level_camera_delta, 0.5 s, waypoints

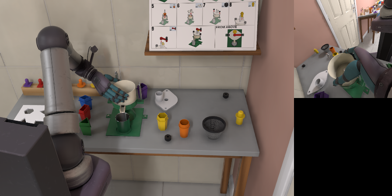R -149 790 1107, 79 57 20, 25 -1 -97, 96, tips 15 -12 123, 21 106 124, 5 104 126, -12 102 122, -27 99 105. Base. Camera 952, -3 61 79, 100 5 0

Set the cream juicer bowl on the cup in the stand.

R501499500500500500492t500507502i499495502m500497501r499499500l500501500 B500500500
